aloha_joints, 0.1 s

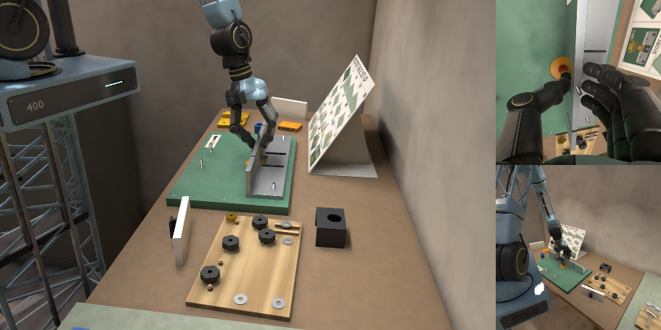R joints -64 37 -14 129 -22 2 53, 434 405 102, 26 8 -96, 89 37 27, 16, tips 0 -24 176, 30 16 177, 0 15 177, -30 16 176. Torso joints 586. Base. Camera 943 -490 518, -47 77 -44, 86 52 -1
[-1.113, 0.647, -0.244, 2.257, -0.389, 0.030, 0.926, 0.11, 0.000, -0.024, 0.176, 0.030, 0.016, 0.177, 0.000, 0.015, 0.177, -0.030, 0.016, 0.176, 0.586, 0.000, 0.000, 0.000]

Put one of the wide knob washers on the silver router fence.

[-1.113, 0.643, -0.244, 2.259, -0.389, 0.031, 0.926, 0.14, 0.000, -0.024, 0.176, 0.030, 0.020, 0.178, 0.000, 0.020, 0.178, -0.030, 0.019, 0.177, 0.586, 0.000, 0.000, 0.000]
